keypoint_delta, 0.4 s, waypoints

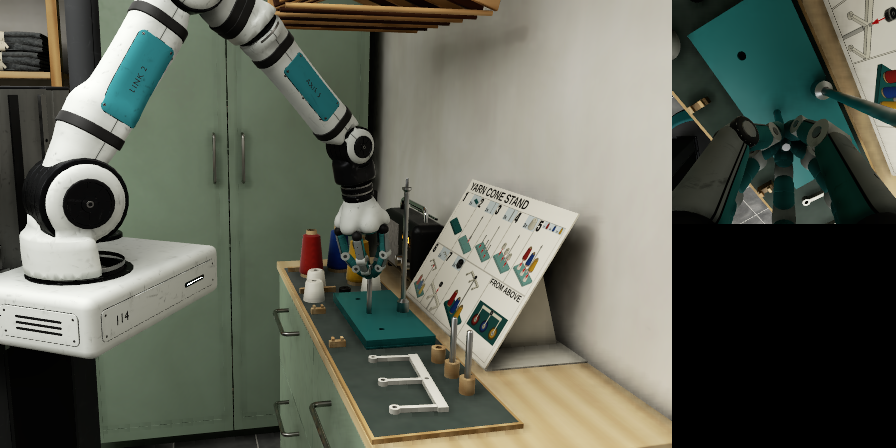R 70 347 1242, 17 98 14, 34 8 -94, 3, tips 0 -10 146, 10 -3 147, 6 7 147, -5 7 146, -9 -3 146. Base. Camera 463, 0 20 98, 100 -1 0

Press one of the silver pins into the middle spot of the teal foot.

R499510500492498526511502474t500526480i464510468m478471468r521471470l533511470 B500500500
